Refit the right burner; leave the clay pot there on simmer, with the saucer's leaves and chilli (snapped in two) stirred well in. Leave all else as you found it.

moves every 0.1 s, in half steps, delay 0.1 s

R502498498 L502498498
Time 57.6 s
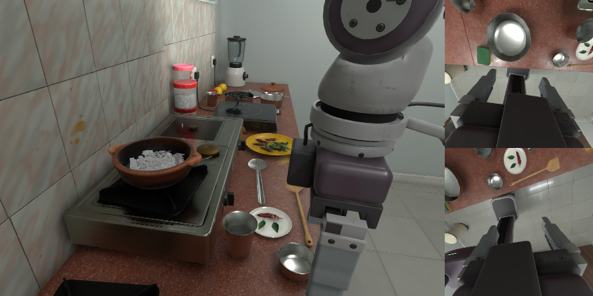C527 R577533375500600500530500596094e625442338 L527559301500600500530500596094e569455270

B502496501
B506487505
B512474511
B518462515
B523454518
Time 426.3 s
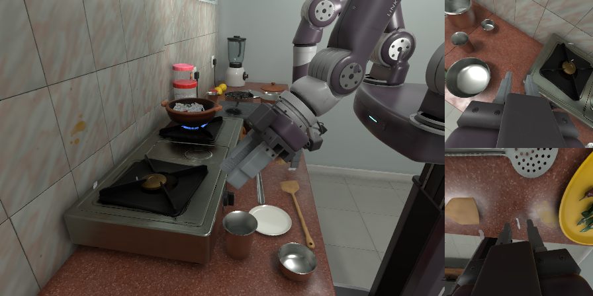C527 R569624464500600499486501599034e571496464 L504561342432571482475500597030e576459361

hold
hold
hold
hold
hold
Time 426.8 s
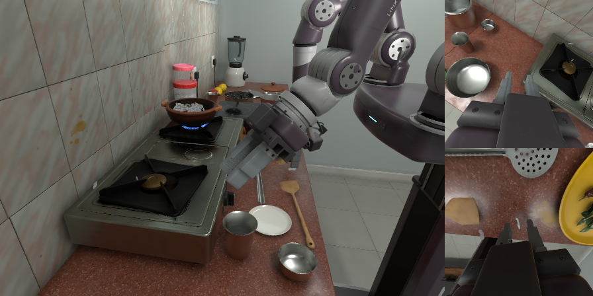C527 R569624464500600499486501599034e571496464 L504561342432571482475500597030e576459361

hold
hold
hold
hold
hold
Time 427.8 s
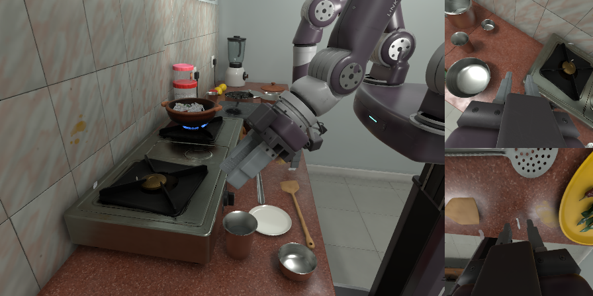C527 R569624464500600499486501599034e571496464 L504561342432571482475500597030e576459361

hold
hold
R502516498
R505532497
R504530499
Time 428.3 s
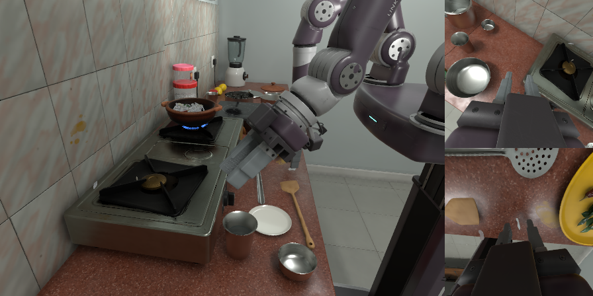C527 R569625464500600499486501599034e571497464 L504561342432571482475500597030e576459361

R502518500
R502508500
R502500500
hold
hold
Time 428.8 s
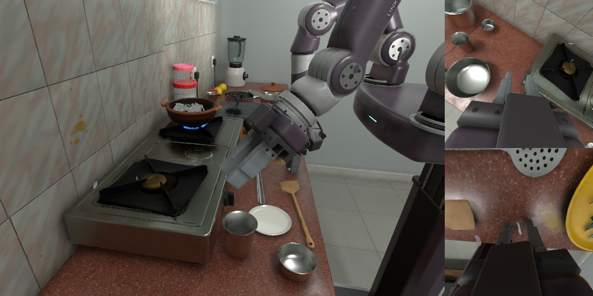C527 R569630464500600500486500599034e570502464 L504561342432571482475500597030e576459361

hold
hold
hold
hold
hold
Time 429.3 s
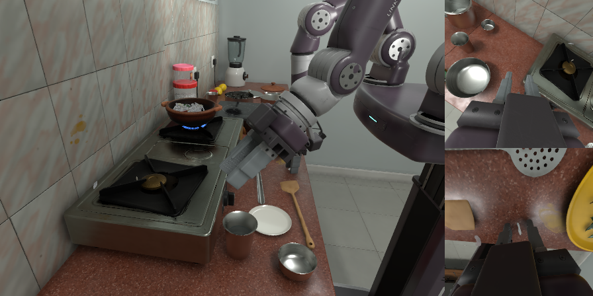C527 R569630464500600500486500599034e569502464 L504561342432571482475500597030e576459361

hold
R502498500500500500497
hold
R504498501500500500497
hold
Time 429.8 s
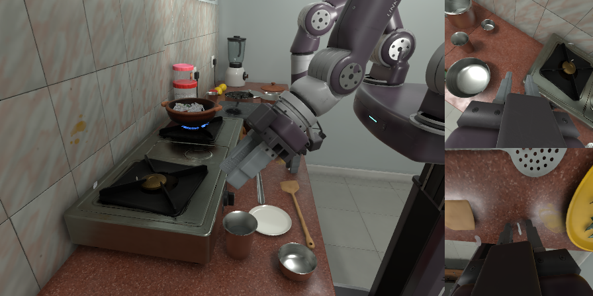C527 R569629464500600500486500599031e569502464 L504561342432571482475500597030e576459361

R502498500500500500497
hold
R502500500500500500497
hold
R502498500500500500497
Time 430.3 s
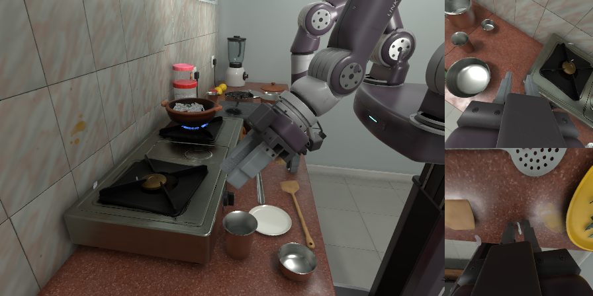C527 R569629464500600500486500599022e569502464 L504561342432571482475500597030e576459361

hold
R502498500500500500497
hold
R502500502500500500497
hold
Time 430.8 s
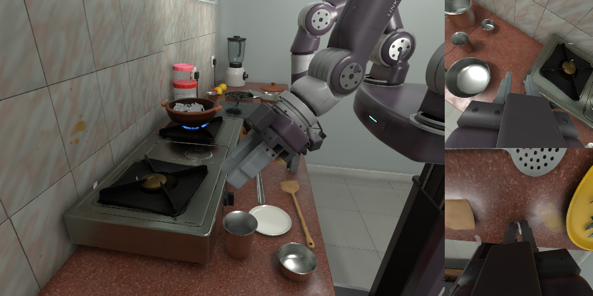C527 R569629464501600500486500599016e570502464 L504561342432571482475500597030e576459361

hold
hold
hold
hold
hold
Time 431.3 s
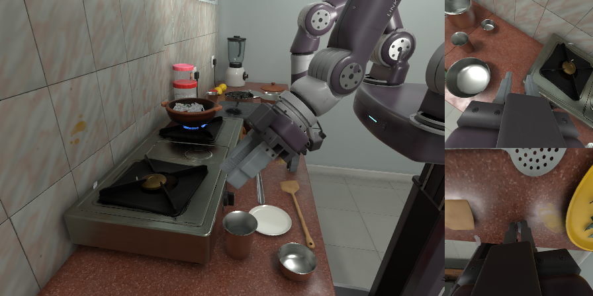C527 R569629464501600500486500599013e569502464 L504561342432571482475500597030e576459361

hold
hold
hold
hold
hold
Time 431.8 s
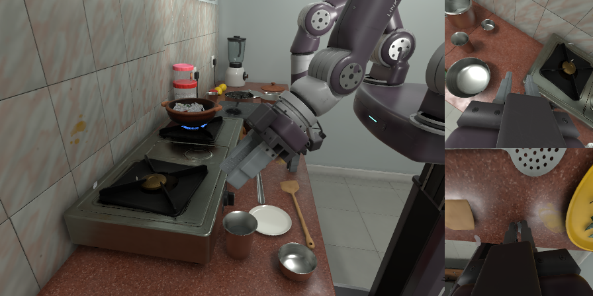C527 R569629464501600500486500599013e569502464 L504561342432571482475500597030e576459361

hold
hold
hold
hold
hold
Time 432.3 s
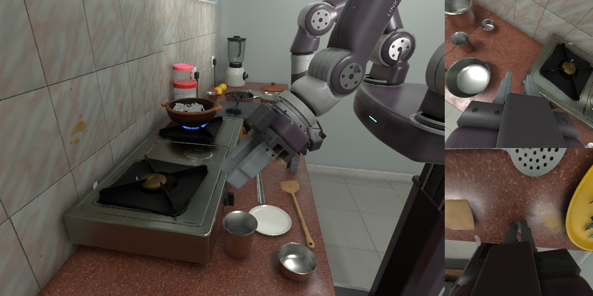C527 R569629464501600500486500599013e569502464 L504561342432571482475500597030e576459361

hold
hold
hold
hold
hold
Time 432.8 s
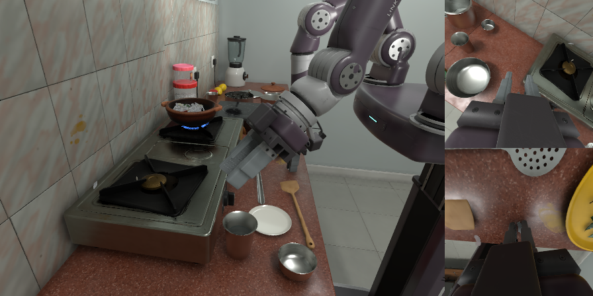C527 R569629464501600500486500599013e569502464 L504561342432571482475500597030e576459361

hold
hold
hold
hold
hold
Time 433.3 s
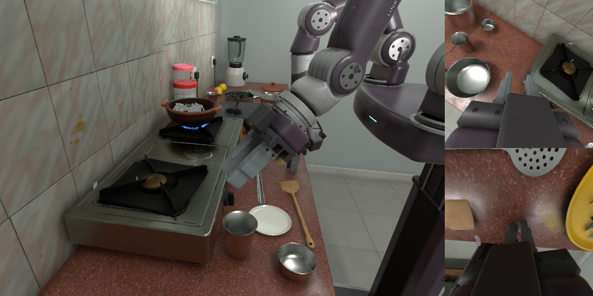C527 R569629464501600500486500599013e569502464 L504561342432571482475500597030e576459361

hold
hold
hold
hold
hold
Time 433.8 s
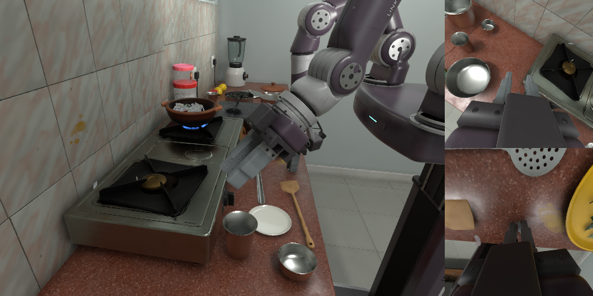C527 R569629464501600500486500599013e569502464 L504561342432571482475500597030e576459361

hold
hold
hold
hold
hold
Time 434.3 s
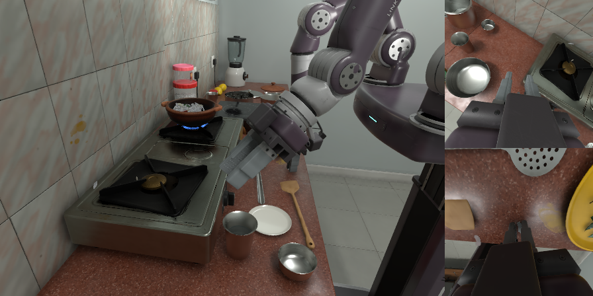C527 R569629464501600500486500599013e569502464 L504561342432571482475500597030e576459361

hold
hold
hold
hold
hold
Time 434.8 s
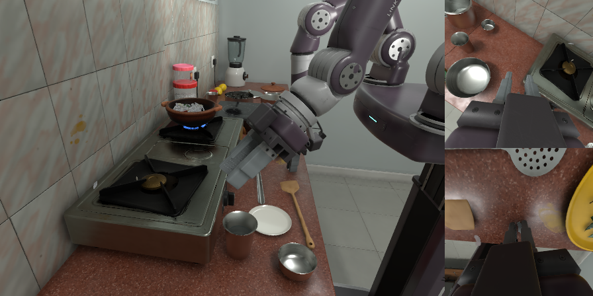C527 R569629464501600500486500599013e569502464 L504561342432571482475500597030e576459361

hold
hold
hold
hold
hold
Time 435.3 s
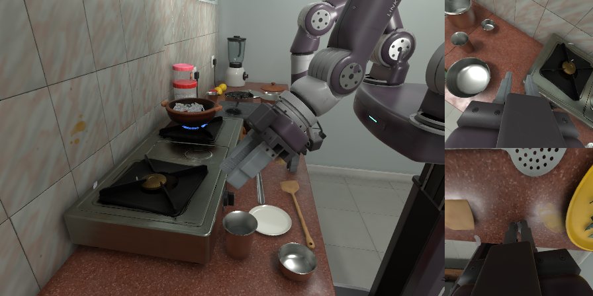C527 R569629464501600500486500599013e569502464 L504561342432571482475500597030e576459361

hold
hold
hold
hold
hold
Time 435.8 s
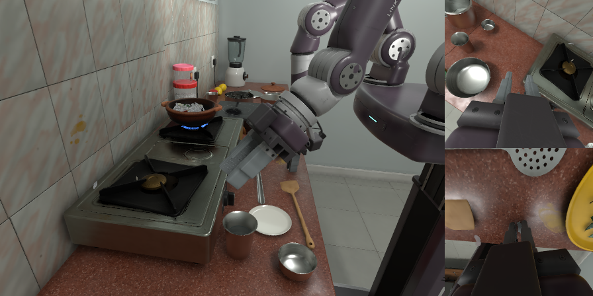C527 R569629464501600500486500599013e569502464 L504561342432571482475500597030e576459361

hold
hold
hold
hold
hold
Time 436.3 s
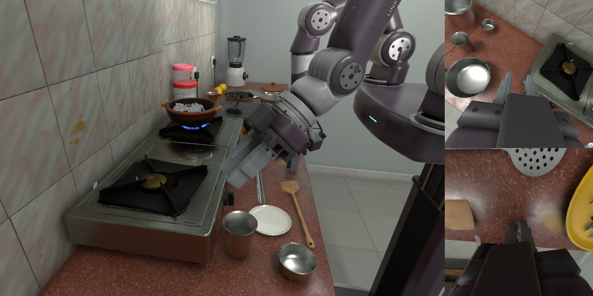C527 R569629464501600500486500599013e569502464 L504561342432571482475500597030e576459361

hold
hold
hold
hold
hold
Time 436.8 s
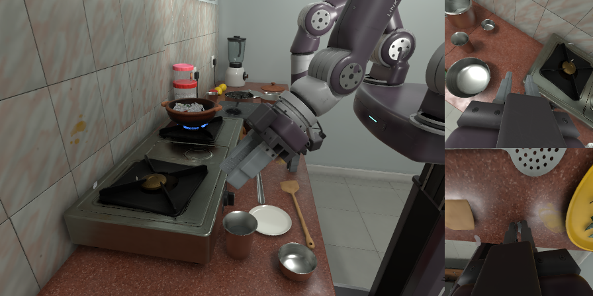C527 R569629464501600500486500599013e569502464 L504561342432571482475500597030e576459361

hold
hold
hold
hold
hold
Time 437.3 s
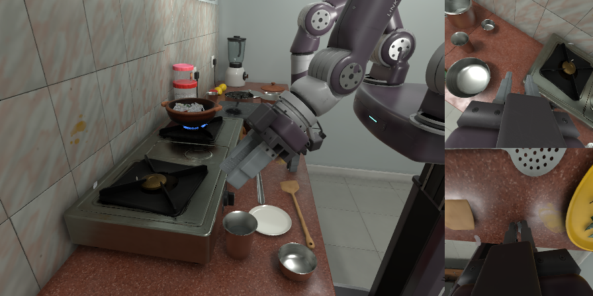C527 R569629464501600500486500599013e569502464 L504561342432571482475500597030e576459361

hold
hold
hold
hold
hold
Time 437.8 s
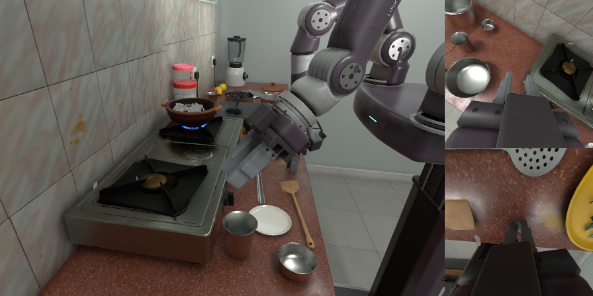C527 R569629464501600500486500599013e569502464 L504561342432571482475500597030e576459361

hold
hold
hold
hold
hold
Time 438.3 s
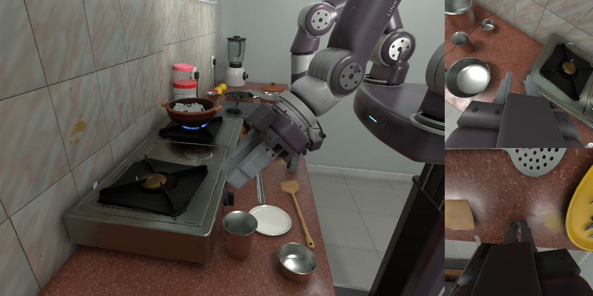C527 R569629464501600500486500599013e569502464 L504561342432571482475500597030e576459361

hold
hold
hold
hold
hold
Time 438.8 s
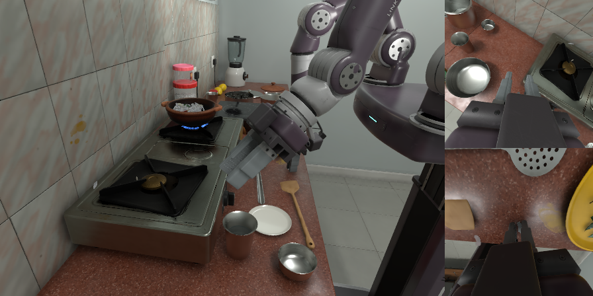C527 R569629464501600500486500599013e569502464 L504561342432571482475500597030e576459361

hold
hold
hold
hold
hold
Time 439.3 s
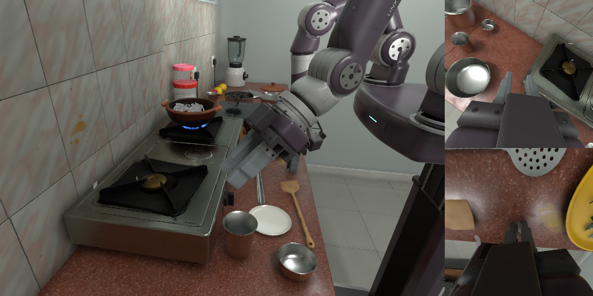C527 R569629464501600500486500599013e569502464 L504561342432571482475500597030e576459361

hold
hold
hold
hold
hold
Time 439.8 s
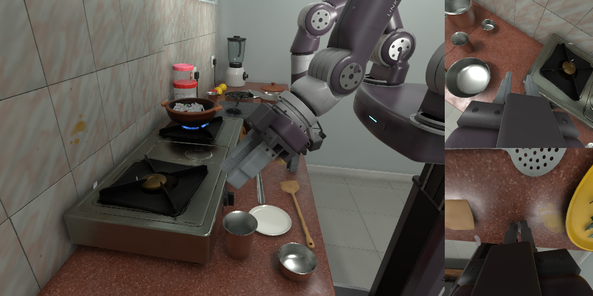C527 R569629464501600500486500599013e569502464 L504561342432571482475500597030e576459361

hold
hold
hold
hold
hold
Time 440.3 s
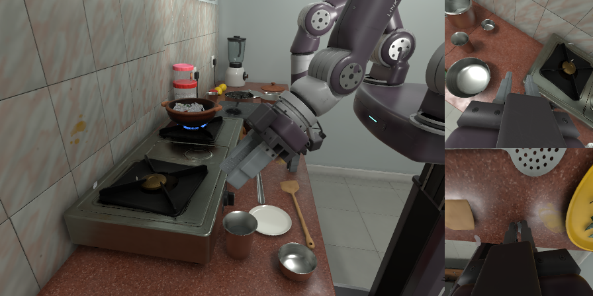C527 R569629464501600500486500599013e569502464 L504561342432571482475500597030e576459361

hold
hold
hold
hold
R502496500
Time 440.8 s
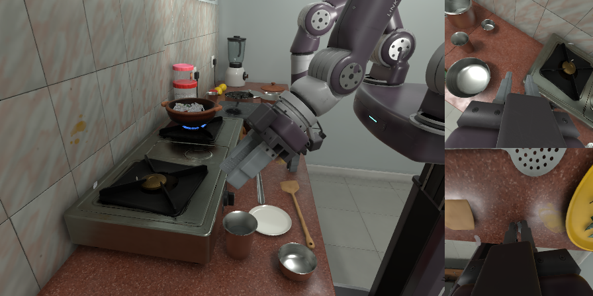C527 R569629464501600500486500599013e569502464 L504561342432571482475500597030e576459361

R502494500
R502490500
R502486500
R502474500
R502464500
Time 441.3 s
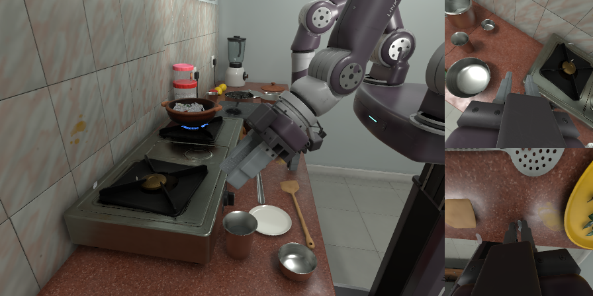C527 R569628464501600500486500599013e570500464 L504561342432571482475500597030e576459361

R502460500
R502464500
R502478500
R502492500
hold
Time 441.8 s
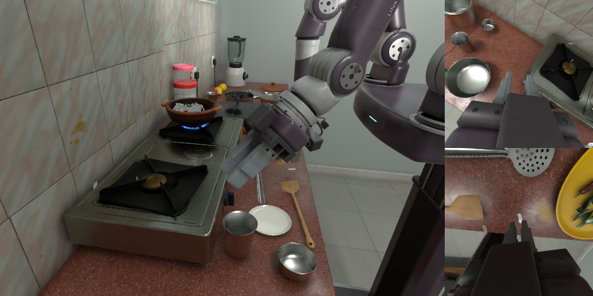C527 R569619464500600500486500599013e573491464 L504561342432571482475500597030e576459361

hold
hold
hold
hold
hold
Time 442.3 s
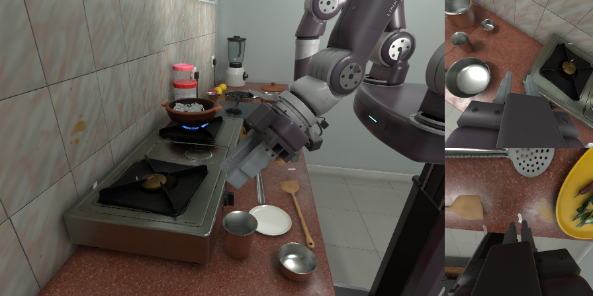C527 R569619464501600500486500599013e573491464 L504561342432571482475500597030e576459361

hold
hold
hold
hold
hold
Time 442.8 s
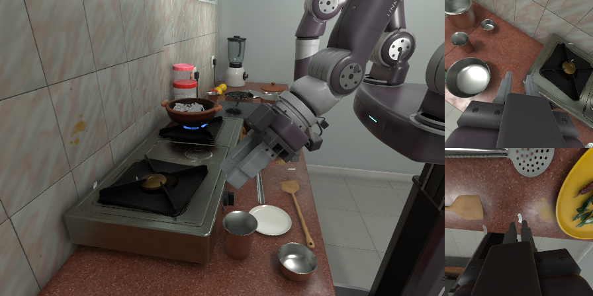C527 R569619464501600500486500599013e573491464 L504561342432571482475500597030e576459361

hold
hold
hold
hold
hold
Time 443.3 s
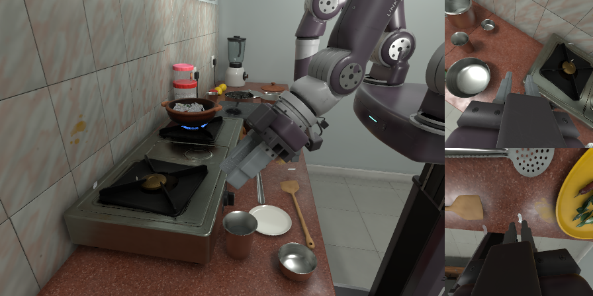C527 R569619464501600500486500599013e573491464 L504561342432571482475500597030e576459361

hold
hold
hold
hold
hold
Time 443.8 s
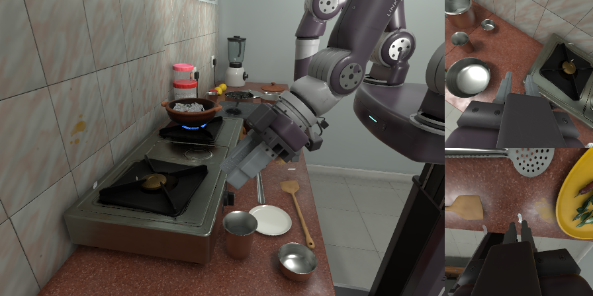C527 R569619464501600500486500599013e573491464 L504561342432571482475500597030e576459361

hold
hold
hold
hold
hold
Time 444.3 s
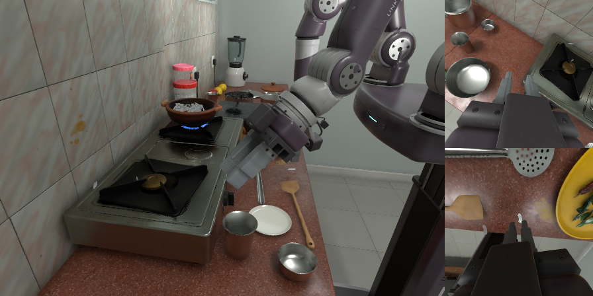C527 R569619464501600500486500599013e573491464 L504561342432571482475500597030e576459361

hold
hold
hold
hold
hold
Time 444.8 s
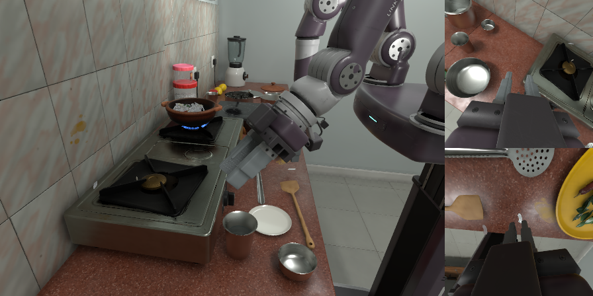C527 R569619464501600500486500599013e573491464 L504561342432571482475500597030e576459361

hold
hold
hold
hold
hold
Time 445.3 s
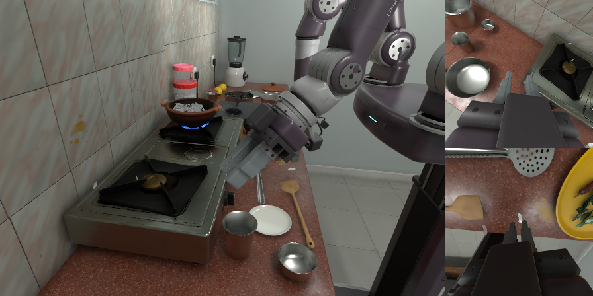C527 R569619464501600500486500599013e573491464 L504561342432571482475500597030e576459361

hold
hold
hold
hold
hold
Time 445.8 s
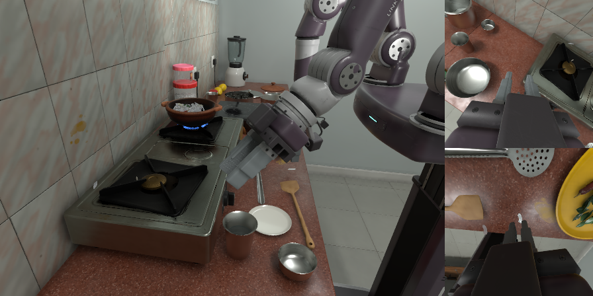C527 R569619464501600500486500599013e573491464 L504561342432571482475500597030e576459361

hold
hold
hold
hold
hold
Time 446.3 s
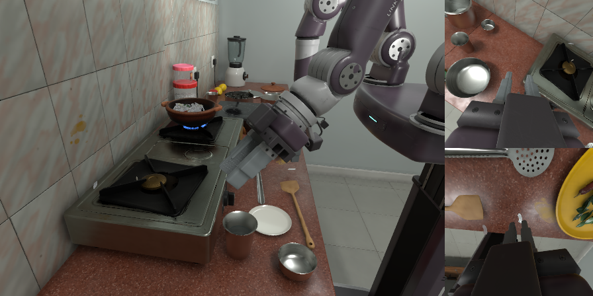C527 R569619464501600500486500599013e573491464 L504561342432571482475500597030e576459361

hold
hold
hold
hold
hold
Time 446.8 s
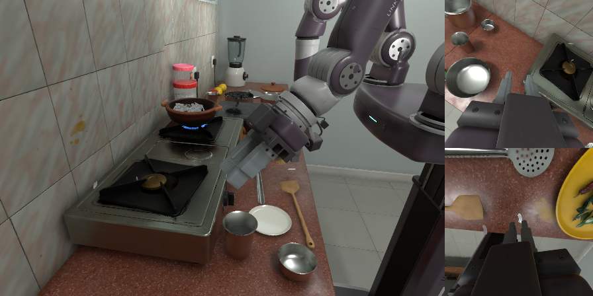C527 R569619464501600500486500599013e573491464 L504561342432571482475500597030e576459361

hold
hold
hold
hold
hold
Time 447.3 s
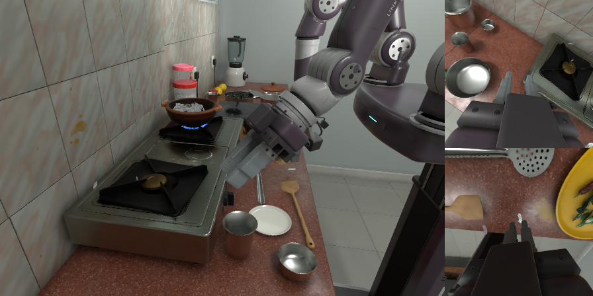C527 R569619464501600500486500599013e573491464 L504561342432571482475500597030e576459361

hold
hold
hold
hold
hold
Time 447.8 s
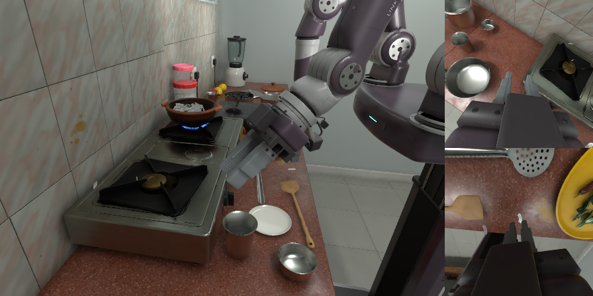C527 R569619464501600500486500599013e573491464 L504561342432571482475500597030e576459361

hold
hold
hold
hold
hold
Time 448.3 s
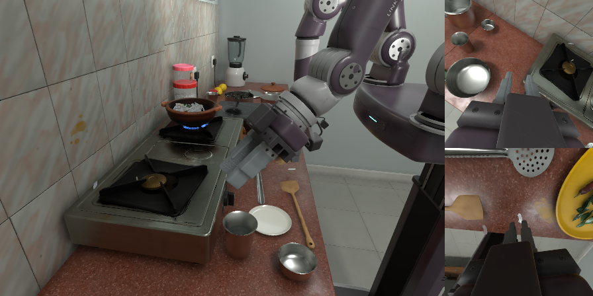C527 R569619464501600500486500599013e573491464 L504561342432571482475500597030e576459361

hold
hold
hold
hold
hold
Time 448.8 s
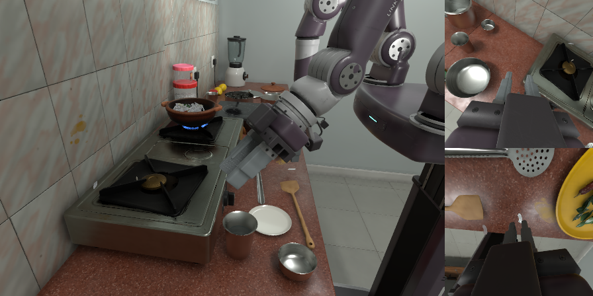C527 R569619464501600500486500599013e573491464 L504561342432571482475500597030e576459361

hold
hold
hold
hold
hold
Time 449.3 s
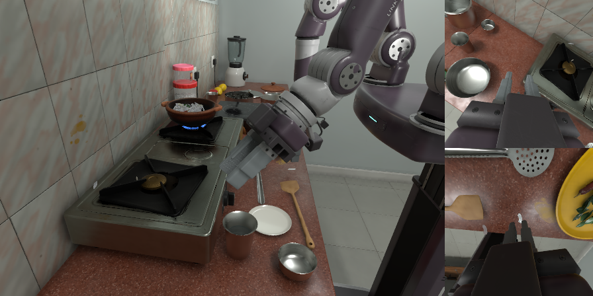C527 R569619464501600500486500599013e573491464 L504561342432571482475500597030e576459361

hold
hold
hold
hold
hold
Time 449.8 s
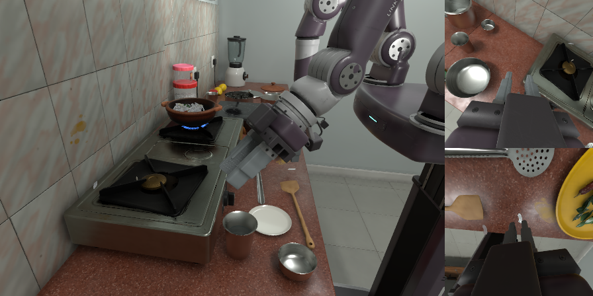C527 R569619464501600500486500599013e573491464 L504561342432571482475500597030e576459361

hold
hold
hold
hold
hold
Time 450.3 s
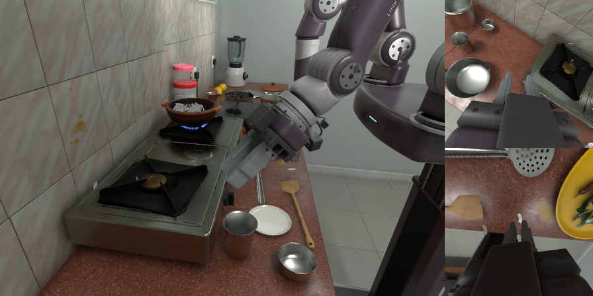C527 R569619464501600500486500599013e573491464 L504561342432571482475500597030e576459361

hold
hold
hold
R502498500500502500531
R502500500500512500500
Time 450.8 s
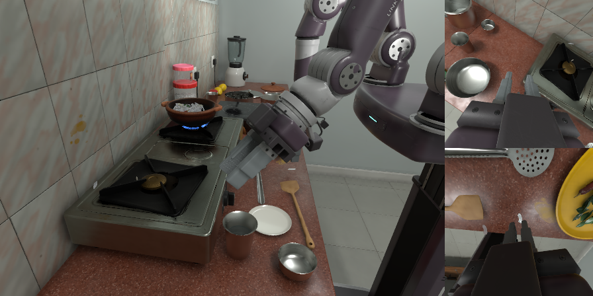C527 R569619464501600500486500599013e573491464 L504561342432571482475500597030e576459361

R502502502500524500500
R502502502500538502500
R502502500500550502500
R502504500500558500500
R502506502500560500500
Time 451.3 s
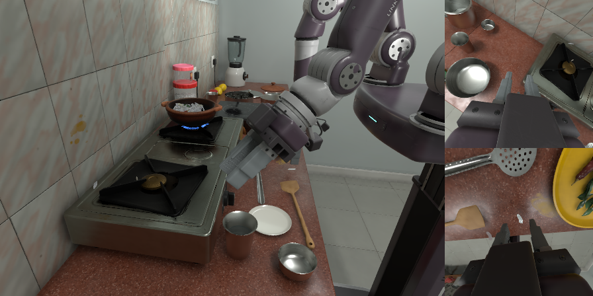C527 R569620464500600499514500599044e572492464 L504561342432571482475500597030e576459361

R500506502500562500500
R500504502500562500500
R502504502500562502500
R504504503502562502500
R502504500502562500500
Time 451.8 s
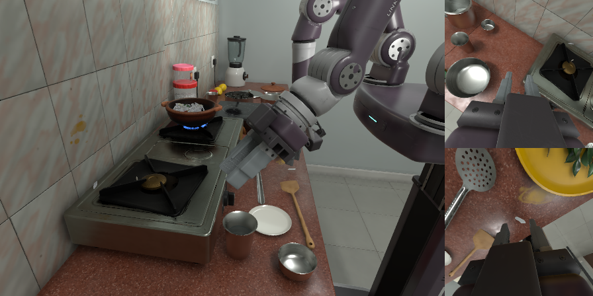C527 R569621465500600499566501575044e569494465 L504561342432571482475500597030e576459361

R502504500500560500500
R502504502500554500500
R500504502500548502500
R500504500500538502500
R502504500500526500500
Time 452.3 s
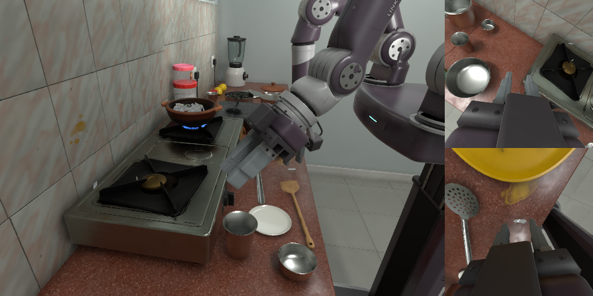C527 R569623465500600500595500531044e569495465 L504561342432571482475500597030e576459361

R502516500500514500500
R502528500
R502528500
R502522502
R502516502
